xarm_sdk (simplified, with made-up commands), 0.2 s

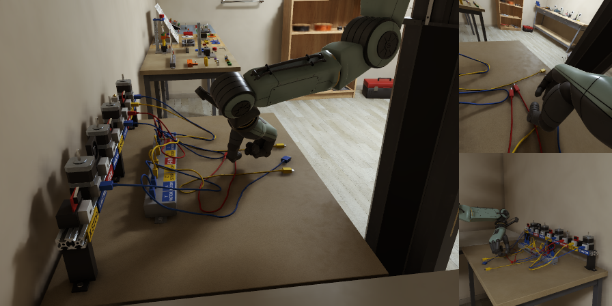R 417 -143 26, 8 -33 -94, -97 -24 0, 6, tips 22 38 129, 24 74 130, 8 52 90, -13 49 80. Base. Camera 834 571 434, -42 -80 -43, -88 47 -1
arm.set_servo_cartesian([416.6, -142.7, 25.5, 179.8, -19.9, -75.8])
arm.set_gripper_position(48)
arm.move_thumb(22.5, 37.6, 128.7)
arm.move_index(23.7, 74.2, 130.4)
arm.move_middle(7.8, 52.1, 89.9)
arm.move_ring(-13.5, 48.5, 80.0)
base.move(0.0, 0.0, 0.0)

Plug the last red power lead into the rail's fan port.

arm.set_servo_cartesian([417.4, -162.4, 18.5, 179.8, -19.9, -75.3])
arm.set_gripper_position(40)
arm.move_thumb(22.5, 38.6, 128.7)
arm.move_index(23.7, 73.2, 130.4)
arm.move_middle(7.7, 52.1, 90.0)
arm.move_ring(-13.5, 48.4, 79.3)
base.move(0.1, 0.0, 0.0)
